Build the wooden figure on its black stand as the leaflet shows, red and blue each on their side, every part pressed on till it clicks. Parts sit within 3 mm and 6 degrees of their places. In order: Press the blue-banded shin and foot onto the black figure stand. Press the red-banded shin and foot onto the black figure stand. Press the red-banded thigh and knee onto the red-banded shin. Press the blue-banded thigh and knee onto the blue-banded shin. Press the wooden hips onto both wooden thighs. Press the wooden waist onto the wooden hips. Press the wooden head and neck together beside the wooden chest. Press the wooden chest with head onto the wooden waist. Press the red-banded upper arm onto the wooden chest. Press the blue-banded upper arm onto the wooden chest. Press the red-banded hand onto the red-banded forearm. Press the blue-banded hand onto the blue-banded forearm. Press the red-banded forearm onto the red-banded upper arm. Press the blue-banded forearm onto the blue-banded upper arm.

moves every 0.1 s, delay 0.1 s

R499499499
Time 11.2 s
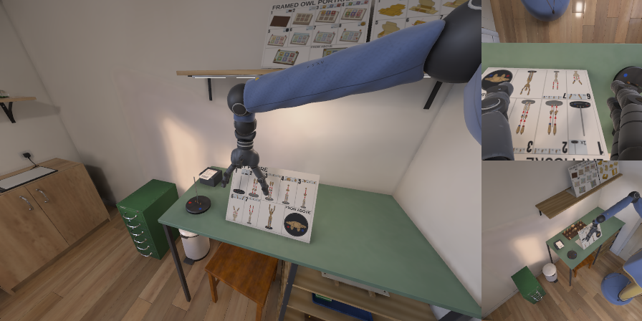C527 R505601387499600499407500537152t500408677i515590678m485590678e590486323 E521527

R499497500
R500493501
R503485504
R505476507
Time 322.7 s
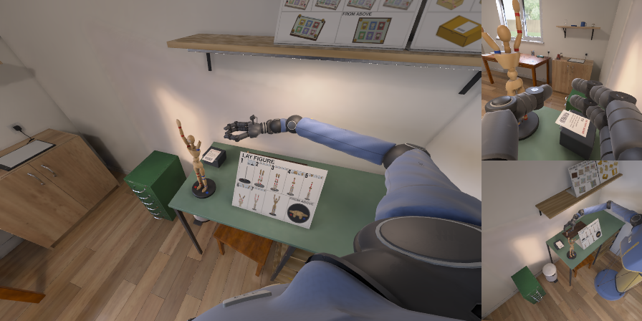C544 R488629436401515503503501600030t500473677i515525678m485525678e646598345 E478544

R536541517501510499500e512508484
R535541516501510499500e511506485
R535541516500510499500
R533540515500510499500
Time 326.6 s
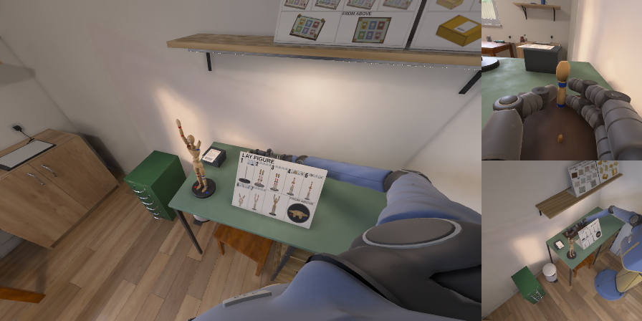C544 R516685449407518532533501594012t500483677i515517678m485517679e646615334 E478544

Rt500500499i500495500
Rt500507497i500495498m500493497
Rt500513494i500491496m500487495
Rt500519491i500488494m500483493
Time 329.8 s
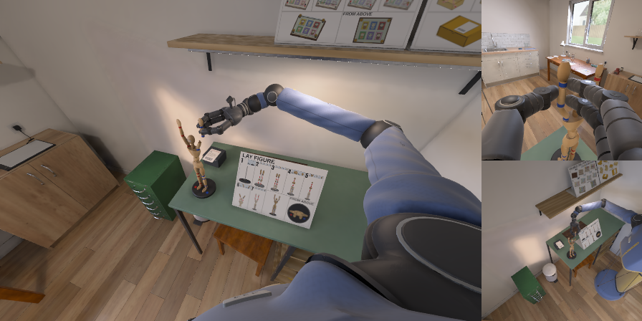C544 R462592392417517446446501584009t500485676i515515678m485516679e627585367 E478544

R494500494500500501500
R498499497
hold
hold
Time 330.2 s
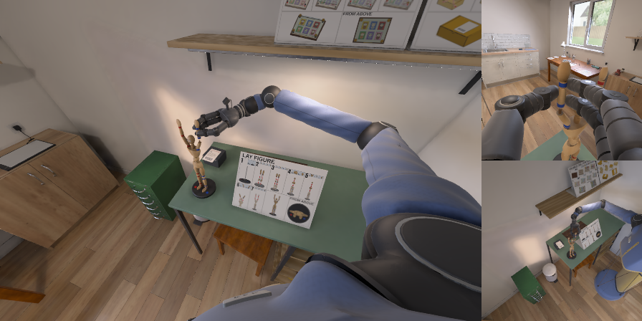C544 R460592390417516446446501584009t500485676i515515678m485516679e624587368 E478544

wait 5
R500500497501501500500
R500501497502503499500
R500501496503503499500
R500501496503503500500
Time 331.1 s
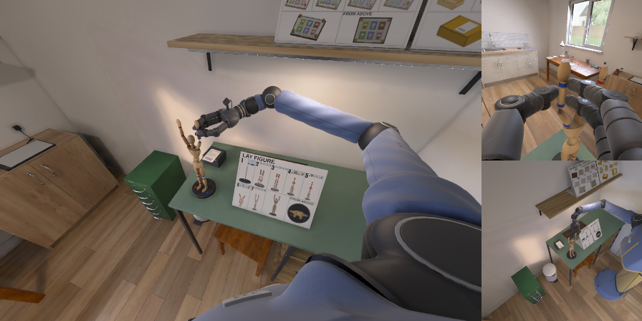C544 R460593390416517449448500585009t500485676i515515678m485516679e626587366 E478544

Rt500511496
hold
hold
R498500498
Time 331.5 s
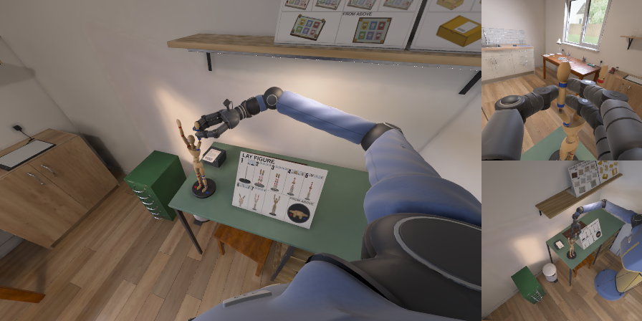C544 R460593389415518451450498586009t500484677i515515678m485516679e627587366 E478544

R498501498
R499502498
R500503499
R500504499
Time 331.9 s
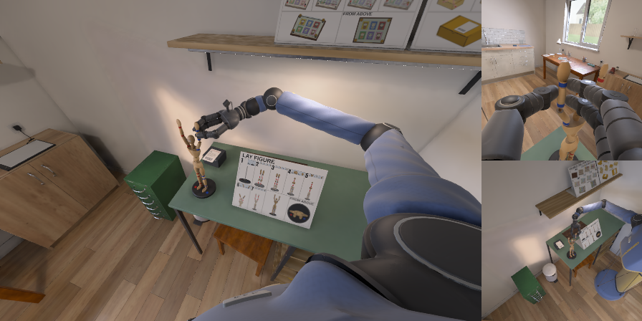C544 R460594389415518451450498586009t500484677i515515678m485516679e627588366 E478544

R499504498
R499502498500501499500
hold
hold
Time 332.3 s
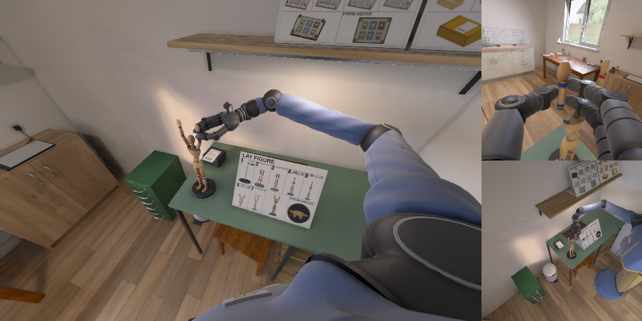C544 R460596389415519451450499587009t500484677i515515678m485516679e627588365 E478544

hold
R499499498
R499500498
hold
hold
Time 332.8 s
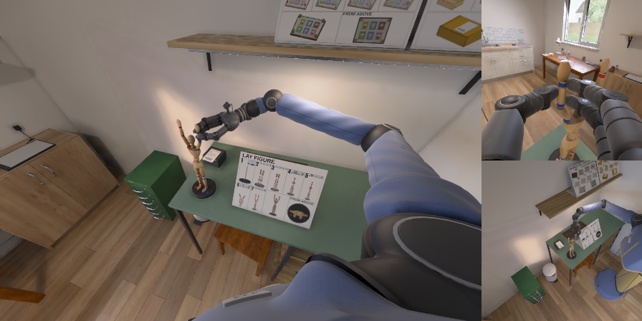C544 R460597389415519451450498587009t500484677i515515678m485516679e627588365 E478544

hold
Rt500506498i500496498m500494498
Rt500500499i500499500m500499500
Rt500498500i500502500m500502500
Rt500497500i500503500m500503500
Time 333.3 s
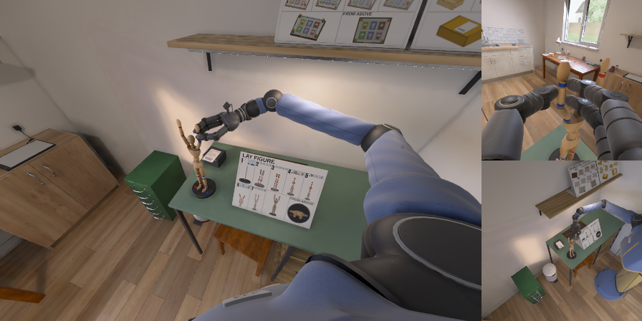C544 R460597389415519451450498587011t500483677i515516678m485517679e627588365 E478544

Rt500497500i500504500m500504500
Rt500492500i500508500m500507500
Rt500492500m500507499
hold
